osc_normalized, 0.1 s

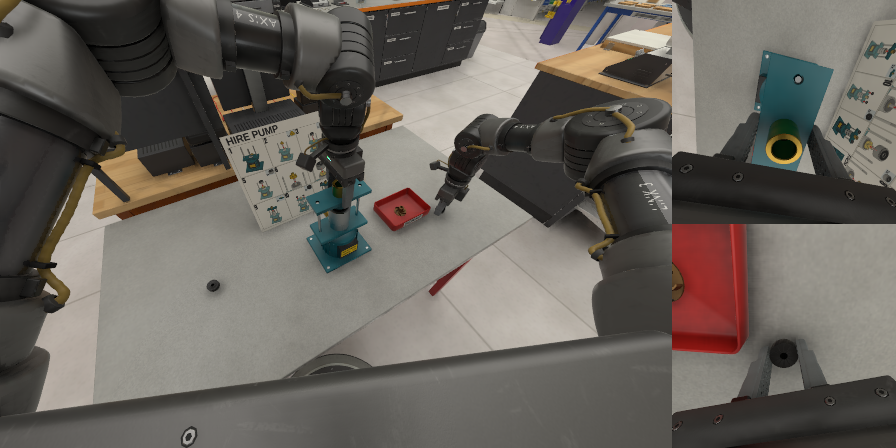R 599 -430 16, -1 0 -100, 66 -75 -1, 30. L 500 -58 229, 0 1 -100, 92 40 0, 58. Base. Head -6 53. Camera 125 -9 606, 60 -7 -79, -11 -99 0

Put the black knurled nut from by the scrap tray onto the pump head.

[0.000, 0.000, 0.000, 0.000, 0.000, 0.000, 0.66, 0.000, 0.000, -0.031, 0.000, 0.000, 0.000, 0.14, 0.000, 0.000, 0.000, 0.000, 0.000]
